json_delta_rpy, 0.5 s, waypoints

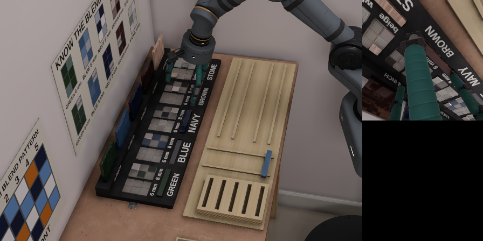R 590 -278 60, 23 -7 -97, -93 28 -24, 117. Base. Camera 562 1156 1309, 3 -71 -70, -100 2 -6

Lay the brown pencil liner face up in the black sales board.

{"arm": {"position": {"x": 7.0, "y": -11.4, "z": -14.1}, "rotation": {"roll": -0.5, "pitch": -0.5, "yaw": 0.1}, "grip": 0.89}, "base": {"forward": 0.0, "left": 0.1, "turn_left": 0.0}}
